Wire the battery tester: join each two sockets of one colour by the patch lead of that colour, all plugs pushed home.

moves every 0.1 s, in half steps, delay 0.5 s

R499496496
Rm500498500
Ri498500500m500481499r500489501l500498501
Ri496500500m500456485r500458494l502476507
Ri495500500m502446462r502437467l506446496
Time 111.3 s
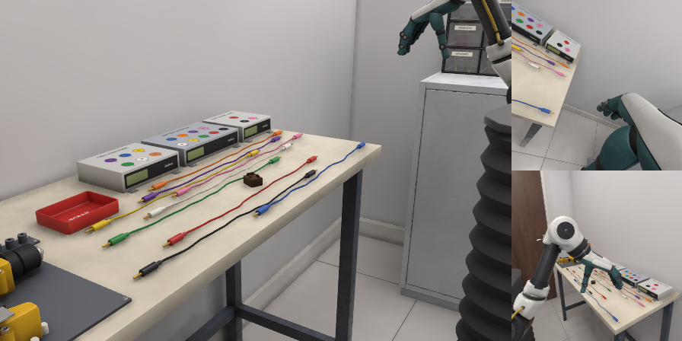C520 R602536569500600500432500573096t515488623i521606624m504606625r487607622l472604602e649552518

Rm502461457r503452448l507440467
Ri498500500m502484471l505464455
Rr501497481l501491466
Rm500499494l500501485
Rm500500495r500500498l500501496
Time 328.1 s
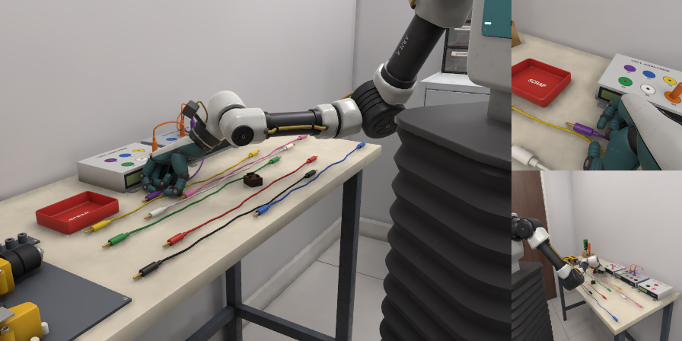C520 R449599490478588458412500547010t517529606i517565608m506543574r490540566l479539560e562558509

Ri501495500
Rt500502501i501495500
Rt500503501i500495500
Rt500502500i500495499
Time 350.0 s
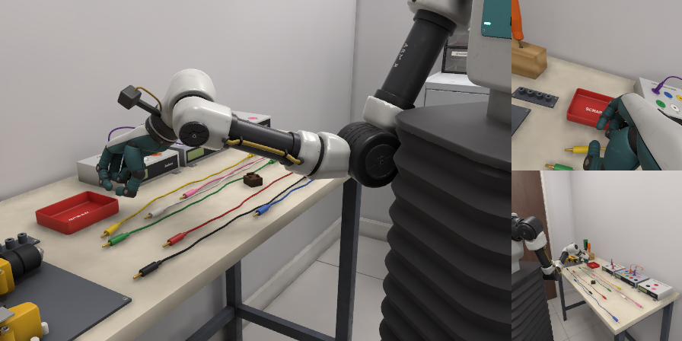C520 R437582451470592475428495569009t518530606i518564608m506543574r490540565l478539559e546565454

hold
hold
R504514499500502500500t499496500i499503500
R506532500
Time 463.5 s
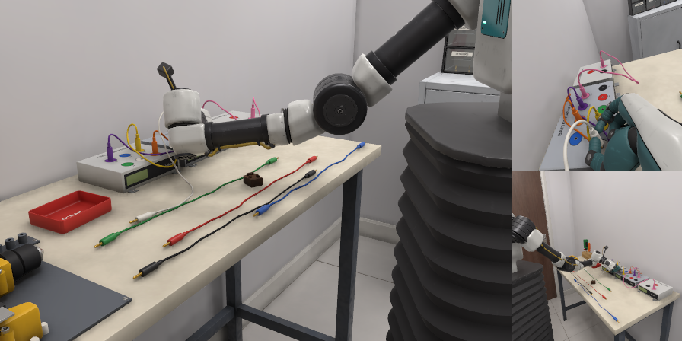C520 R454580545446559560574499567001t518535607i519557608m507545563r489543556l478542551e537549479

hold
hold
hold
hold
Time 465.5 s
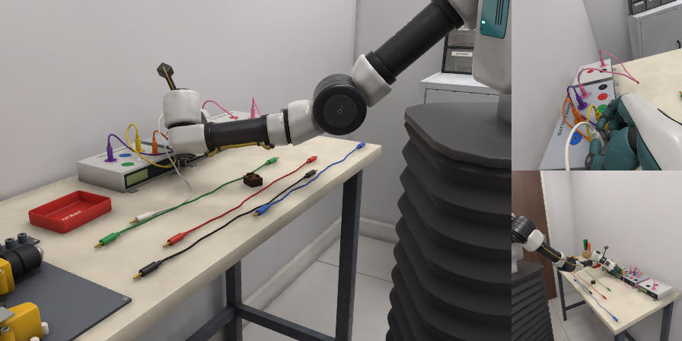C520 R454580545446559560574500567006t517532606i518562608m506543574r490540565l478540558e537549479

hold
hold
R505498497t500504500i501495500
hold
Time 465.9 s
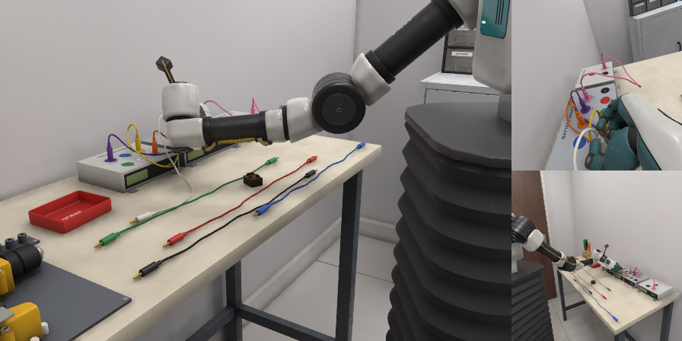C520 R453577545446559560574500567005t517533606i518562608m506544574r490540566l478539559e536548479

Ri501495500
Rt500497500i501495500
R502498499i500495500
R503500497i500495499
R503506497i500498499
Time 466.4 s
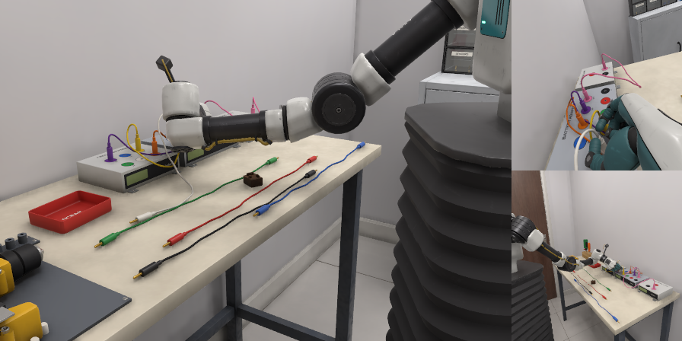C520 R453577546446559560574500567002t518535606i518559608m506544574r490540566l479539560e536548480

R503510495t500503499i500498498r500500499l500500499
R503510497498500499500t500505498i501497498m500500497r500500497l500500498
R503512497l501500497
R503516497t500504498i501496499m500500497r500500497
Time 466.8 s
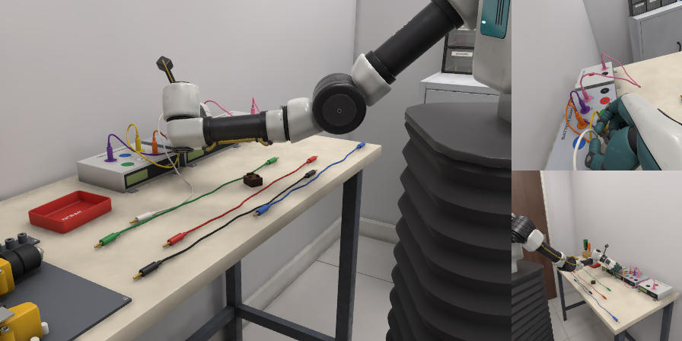C520 R453577545446559560574500567000t518533606i519553608m506544574r490540566l479539560e537548479

R503520497499500498500t499505498m500500497r500500497l501501497
R503524497i500495498m500500497r500500497
R503528497t499506497m500500497r500500497l500500498
R505532495m500500497r500501497l500500498
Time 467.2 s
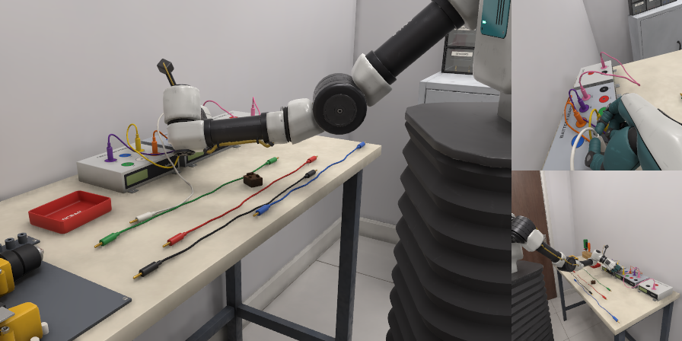C520 R453579545446559560574500567000t518534606i520552607m506544572r490540565l479539558e537548479

R503530495497500495500i501495499m500500497l500500498
R506530493m500500497r500501497l500501498
R506528493
R503516495500500500500t499506497m500501498r500501498l500501499
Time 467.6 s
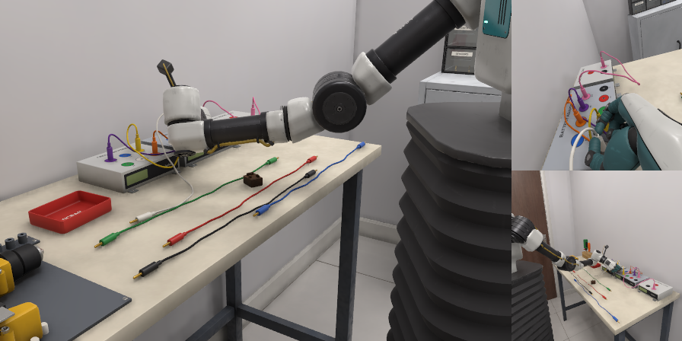C520 R453579545446559560574500567000t518534606i520551606m506544568r490540561l479540555e536548479

R503504495
R503502495
R503502497500500500500r500501499l500501499
hold
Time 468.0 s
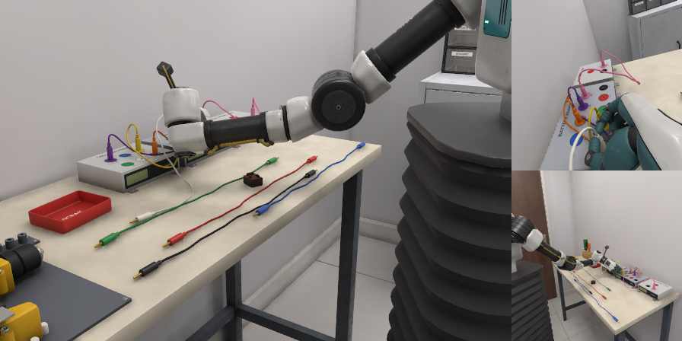C520 R453580546446560559574500567000t519534606i520551605m506544565r490541558l478540552e535547480

hold
R503500497t499505497i500496499r500501500l500500501
R503498497t499501499i499503500m500499504r500500503
Rt499497500i498511501m500500506r500498509l501498504
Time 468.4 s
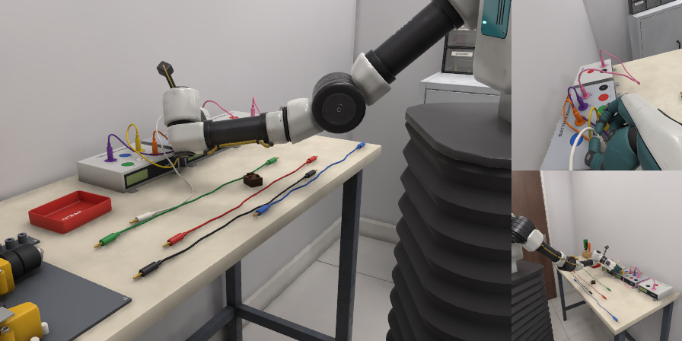C520 R453580545446560559574500567000t519534606i520551606m506545563r490542557l478541552e536548479

R503496495t499494501i498513501m500499510r500499506l501497507
R508494492t499494501i498512502r500499503l501498506
R512490485502498501500t500497500i499505501m500499504r500500502
R516490477501486496500i500501500m500500501l500500502
R520490472500472492500t500501500i500499500r500500502
R525488469501462490500
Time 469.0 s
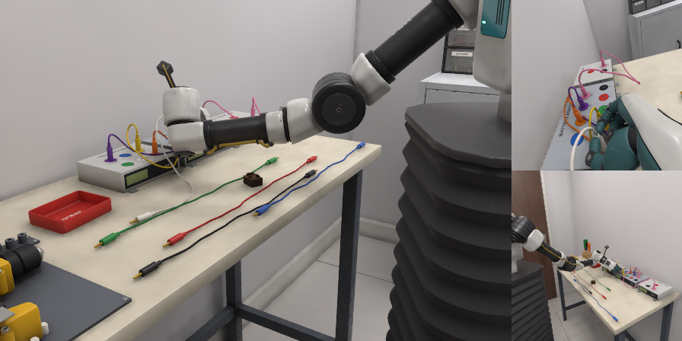C520 R453580545446560559574501567001t518534606i519555606m506544567r490542560l478541553e536548479

R528486466501460490500r500499501
R529484462501460490500
R529484460501460488500
R527486462501460488500
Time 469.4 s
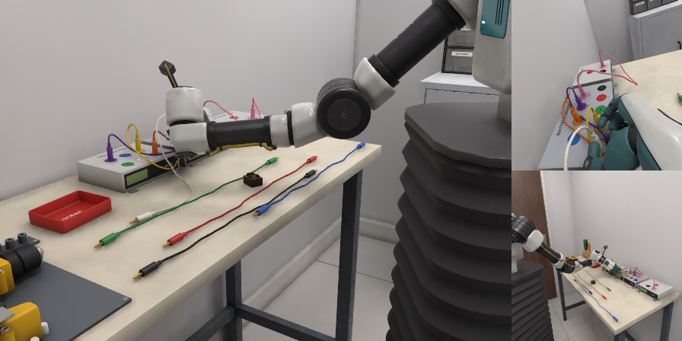C520 R455579543445560558572500569011t518529607i517566608m506543574r490541564l479539559e540551478

R523488467501460490500
R520490472501460490500
R518490478501460488500
R513490483501460488500
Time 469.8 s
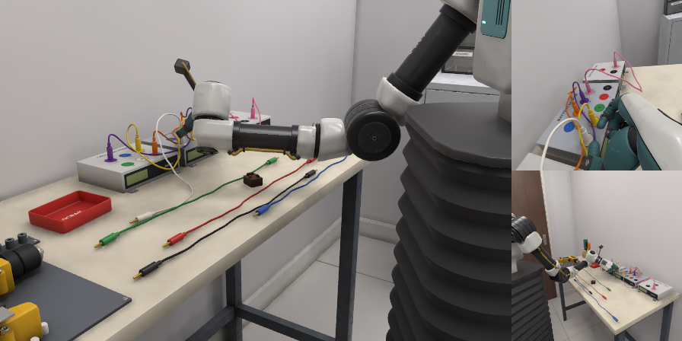C520 R459577536436564542552495586010t517529607i517565608m506543574r490540566l478539560e553561477

R510492486499464489500
R506494491500476494500
hold
hold
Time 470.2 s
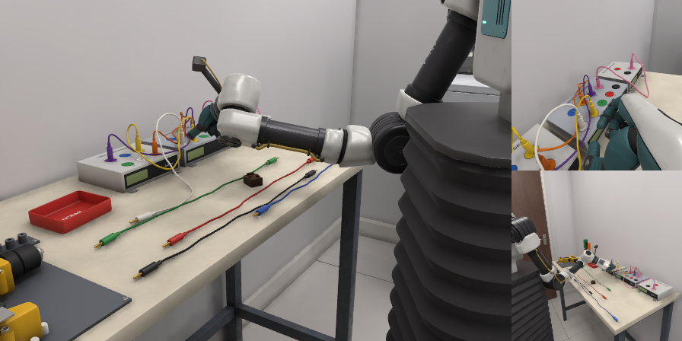C520 R464576529432569524526492596010t517530607i517565608m506543574r490540566l478539560e565567477

hold
R501496498500500500500
B500501500
B504507500
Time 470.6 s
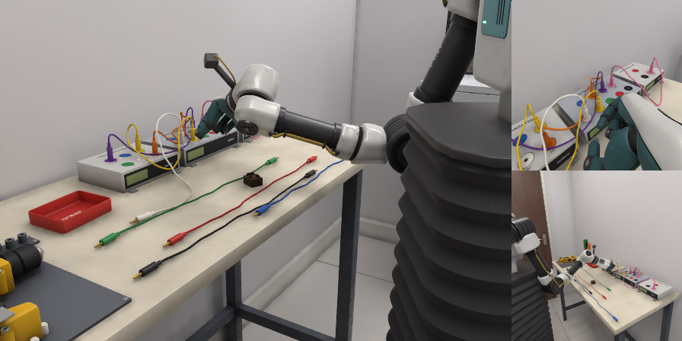C520 R466575526433574508503491600010t517530607i517565608m506543574r490540566l478539560e571569480

B510517500
B518529500
B524540500
B529548500
B531552500
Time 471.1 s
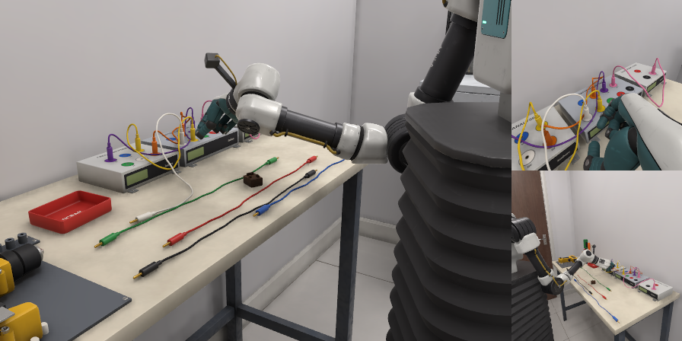C520 R466575526434574508501491600010t517530607i517565608m506543574r490540566l478539560e571569480

B531553500
B529550500
B526544500
B521534500
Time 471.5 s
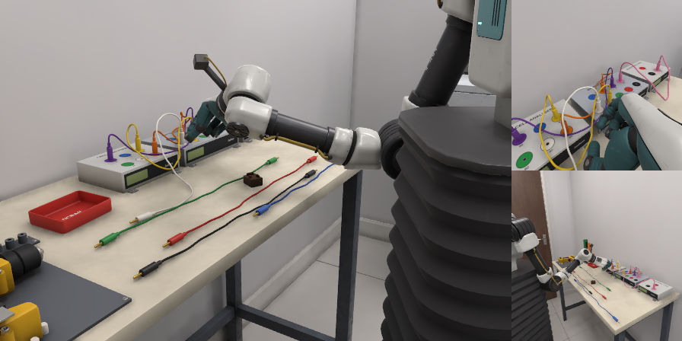C520 R459575515433574508501491600010t517530607i517565608m506543574r490540566l478539560e564569469

B515524500
B507512500
hold
hold
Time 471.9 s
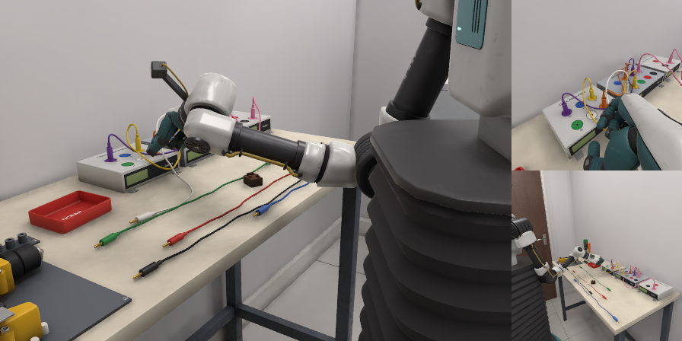C520 R444575493434574508501491600010t517530607i517565608m506543574r490540566l478539560e550569448

hold
hold
hold
hold
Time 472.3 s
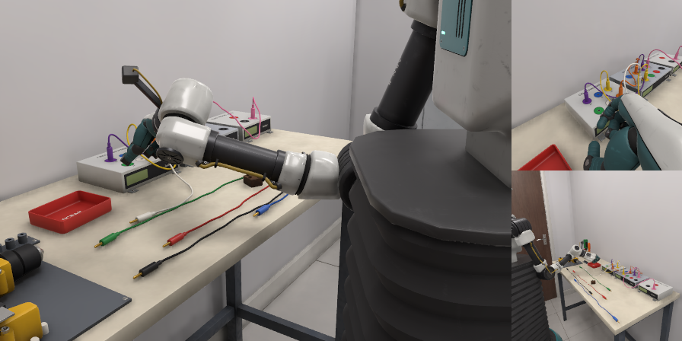C520 R436575481434574508502491600010t517530607i517565608m506543574r490540566l478539560e543569437

hold
hold
R506502491501484496500
R513508483500470492500
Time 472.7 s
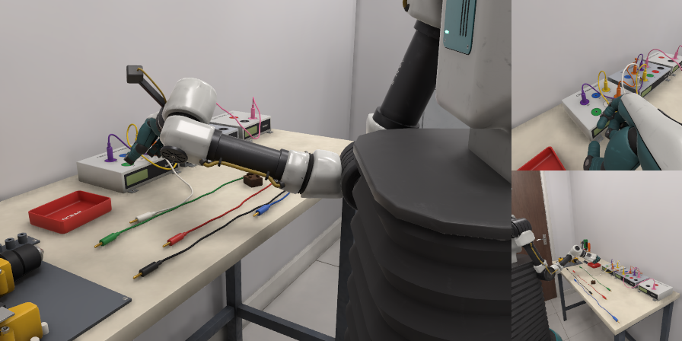C520 R437575483433574508502491600010t517530607i517565608m506543574r490540566l478539560e543569438

R520516472501462488500
R521520466499460487500
R526526457499460487500
R529530454501460488500
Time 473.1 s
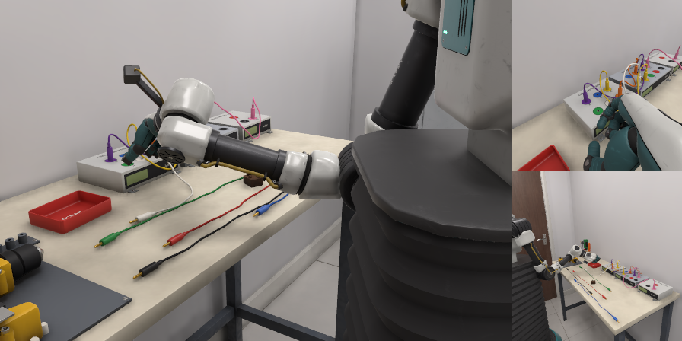C520 R437575482433574508502491600010t517530607i517565608m506543574r490540566l478539560e542569437

R529532454501460488500
R526528457499460487500
R520522462499460489500
R517520467499460489500
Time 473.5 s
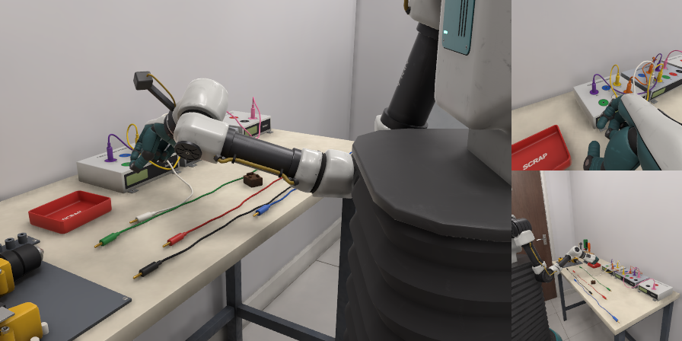C520 R440579478439579493479491597010t517530607i517565608m506543574r490540566l478539560e549570440

R513516474501460488500
R509510482501462488500
R505502489500474492500
hold
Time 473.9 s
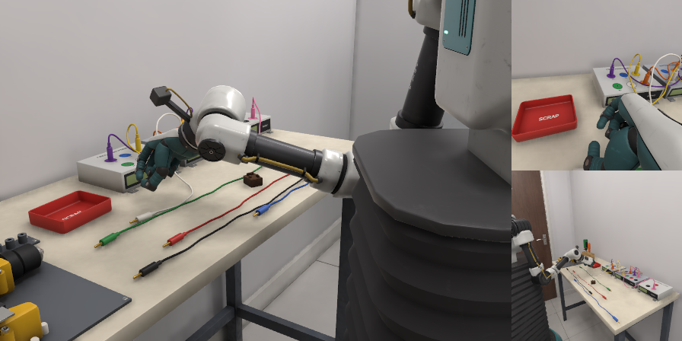C520 R445585468450584478453494588010t517530607i517565608m506543574r490540566l478539560e557570442

hold
hold
hold
R498498499
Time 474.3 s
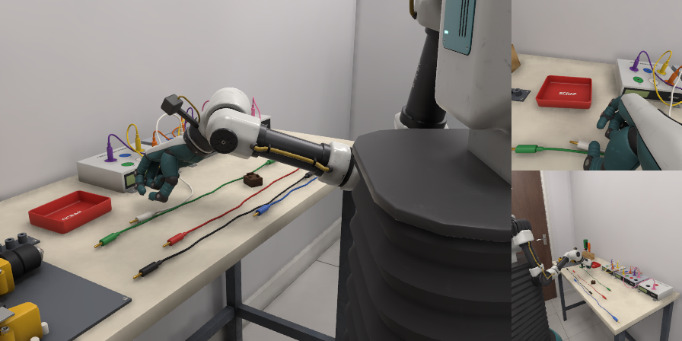C520 R449589463464587467431499572010t517530607i517565608m506543574r490540566l478539560e560569448

R498500499
hold
hold
hold
R497514497500498500500
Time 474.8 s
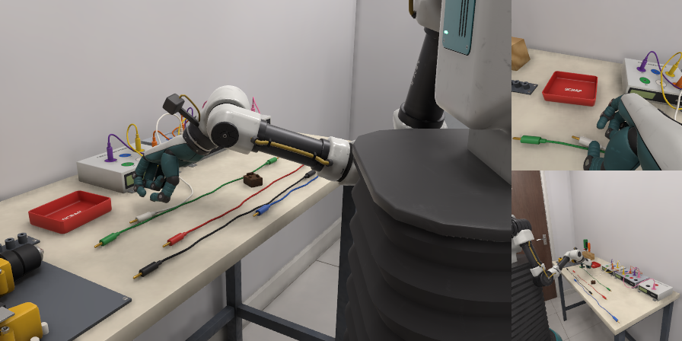C520 R449589462467588465427500569010t517530607i517565608m506543574r490540566l478539560e560569450

R494532498500496500500
R494538498500496500500
R496530499
R496518501
R495508505
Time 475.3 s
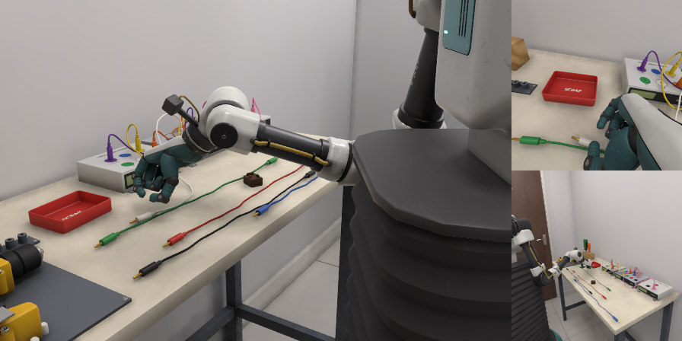C520 R449590463467588465427500569010t517530607i517565608m506543574r490540566l478539560e560569450

R490500508
R489498510
R487498511
R489498510
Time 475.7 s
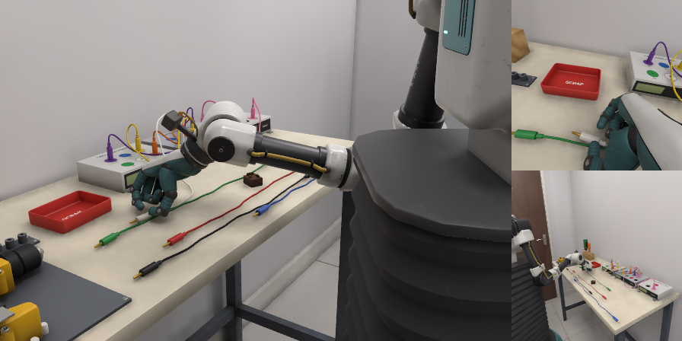C520 R447597463468587464426500567010t517530607i517565608m506543574r490540566l478539560e560569449

R490498508
R490500506
R493502504
R498504501
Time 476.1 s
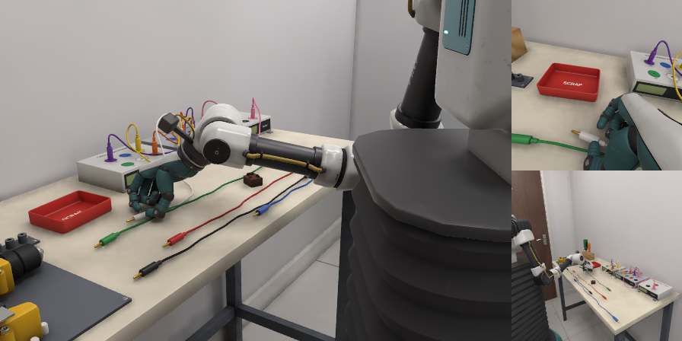C520 R446598464468588464426500567010t518530607i517565608m506543574r490540566l478539560e558569449

hold
hold
hold
R501500498
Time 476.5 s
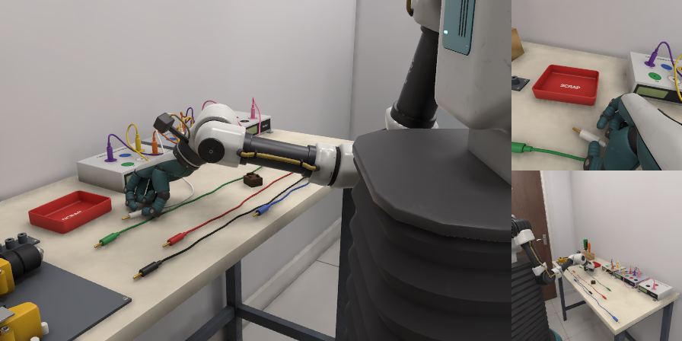C520 R443598466467587464426500567010t518530607i517565608m506543574r490540566l478539560e556568450

Rt500504500i501495500
hold
Ri501495500
Ri500495500
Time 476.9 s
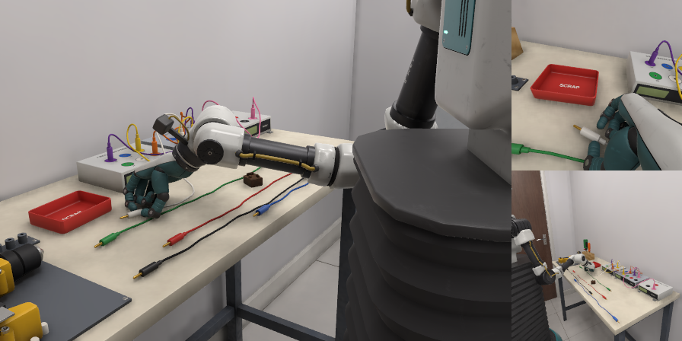C520 R443599467467587464426500567010t518530607i517565608m506543574r490540566l478539560e556568451

Rt499502500i500495500
Rt499503500i500495500
Rt500501499i501498499
R501500496t500503497i501496497m500500497r500500498l501501498
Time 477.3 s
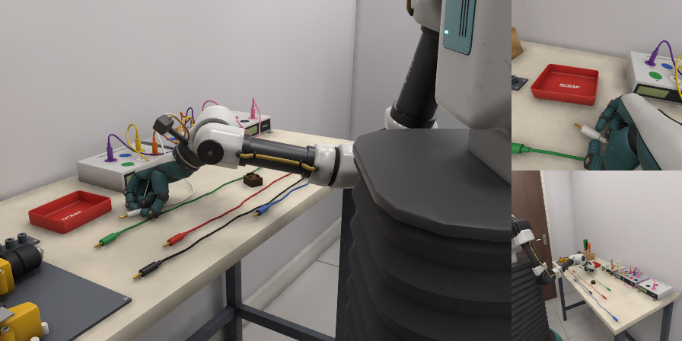C520 R443599467467587464426500567005t518532607i518561608m506543574r490540566l478539560e556568450

Rr500500497
Rt500503499m500500497r500500497l501500497
R501498498i500497499m500500497r500500497l500500498
Rt500501500m500500497r500500497l500500498
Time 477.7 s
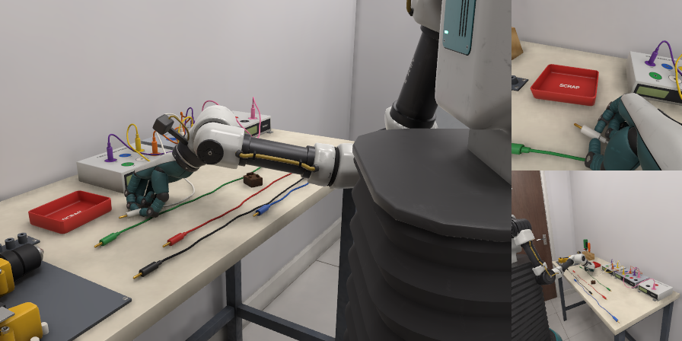C520 R443599467467587464426500567002t518533607i518557609m506543574r490540566l478539560e556568451

Rr500501498l500501498
hold
Rt500502499m500501499
Ri501496499r499501499
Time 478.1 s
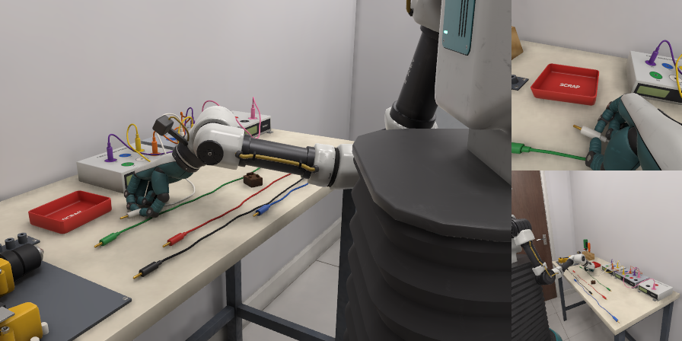C520 R443599466467588464426500567001t518534606i519557607m506543571r490540563l479539557e556568450

Rt500503499m500501499l500500499
Ri501496498m500500498r499501498
R500496500t501507497i501493496m500500499r500501499
R499488502t501512494i502489493m500500499r500501499l500500499
R498478506507498496500t501514493i502487492m500500498r500501498l500501498
R497470512520496489500t501509496i501491495
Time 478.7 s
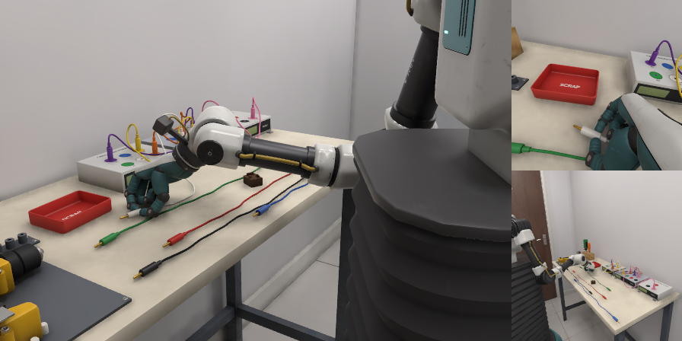C520 R443599466467588464426500567001t518534606i519557608m507544567r490541560l479541555e556568450

R493464519532494482500t501505498i500494497m500501498r500501498l500501498
R491462525535492476500m500501498
R491458535537492477500
R491458543535492476500
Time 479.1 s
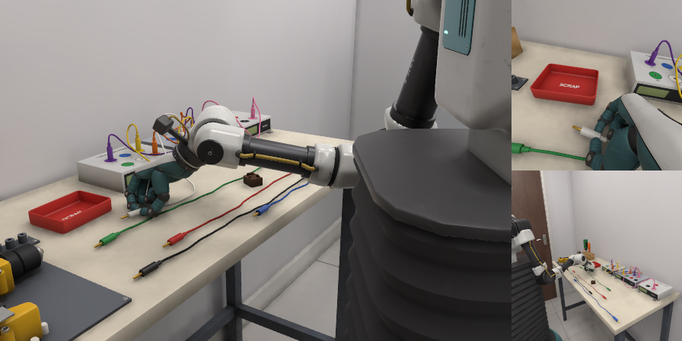C520 R443598467468588464426500567000t517535606i519556608m507544566r490542559l478541553e556568451

R491458549535494478500
R490456553537494477500
R492458554537492477500
R492458554535492476500
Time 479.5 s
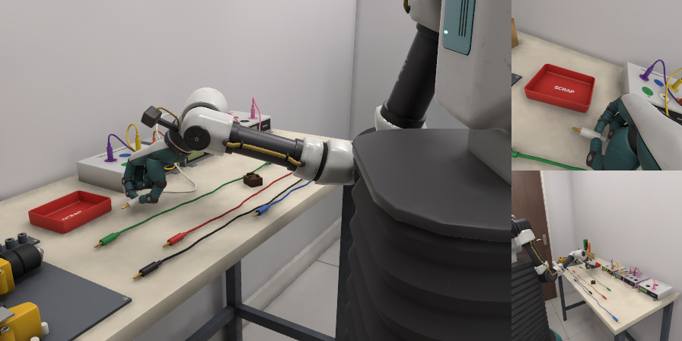C520 R443593471479595479423497564001t517535606i519556608m507545563r490543556l478542551e549567449

R491460556535492478500t502506497
R491462558537494479500
R490466560537494477500
R491468558537492477500t502508496i502492496
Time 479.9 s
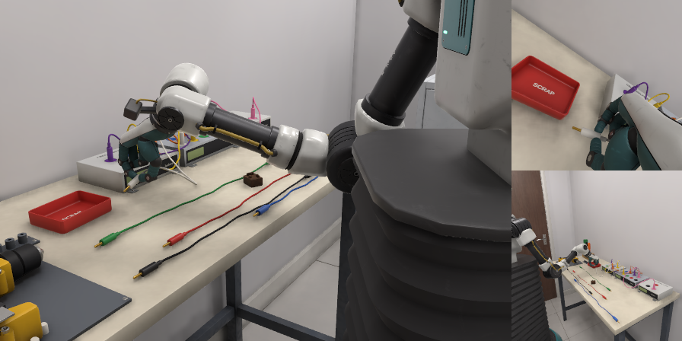C520 R441586482494600502420494560001t517534606i519556608m507545563r490543556l478542551e538564449

R491470556537492479500t502509495i502491495
R494474554537492479500t502511495i502490494
R493480550537494479500t501512494i501489493
R494484546537492479500t502513493i501487492
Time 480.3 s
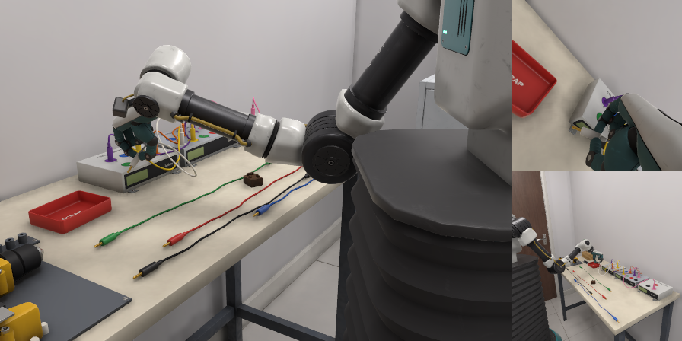C520 R440578494509596526416494554001t518534606i519556608m507545563r490543556l478542551e529560450

R494492538535492478500
R496498532535492476500
R498506522537494477500t502514493
R499512512537492479500i503487492
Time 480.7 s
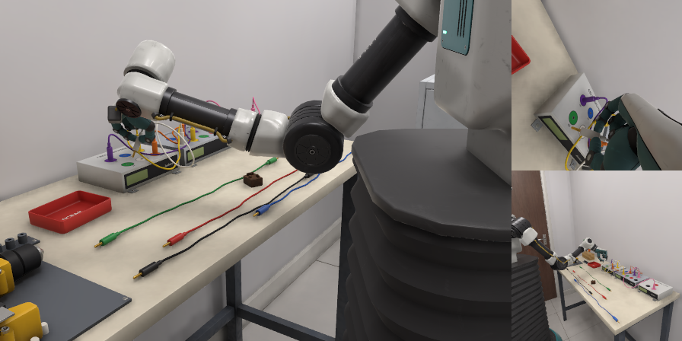C520 R438573506522585549412495548001t518535606i521556608m507545563r490543556l478542551e522556451

R499512504529494483500t501511495i502490494r500500499
Rt501507497i501493496
hold
R502496499
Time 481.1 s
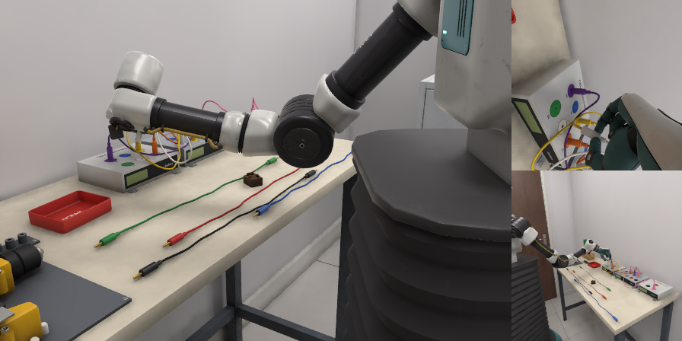C520 R437571516531567568410498543000t518535606i519555608m507545562r490543556l478542551e518553450

Rt501507497
hold
hold
R505494497
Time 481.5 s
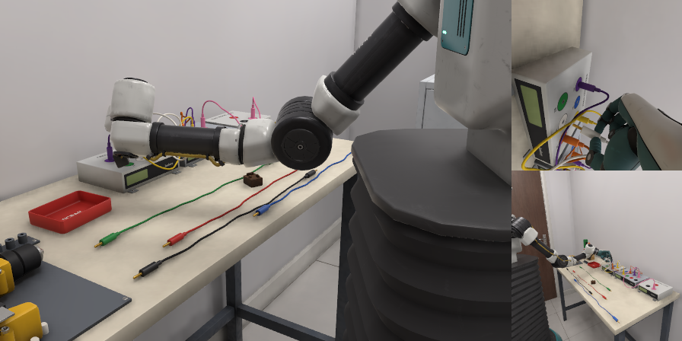C520 R437573518535548580408501539000t518535606i519555608m507545562r490543556l478542551e518554448

hold
hold
hold
R502504501507500498500
